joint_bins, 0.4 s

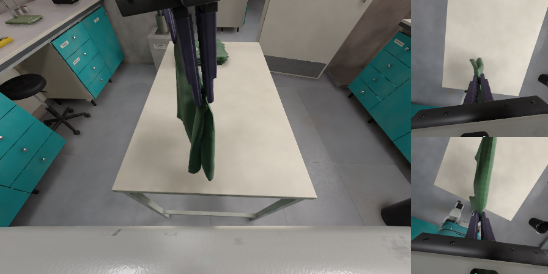R joints 126 9 -85 93 -55 102 71, 336 4 1188, 2 -7 -100, 28 -96 8, 8. L joints 114 8 -87 49 -73 106 -119, 554 68 1190, 3 -7 -100, 28 -96 7, 8. Torso joints 387. Base. Head 0 55. Camera 142 0 1345, 57 0 -82, 0 -100 0

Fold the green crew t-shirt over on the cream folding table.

139 136 117 131 128 132 77 14 131 150 130 155 132 119 176 13 128 128 128 128 128 128
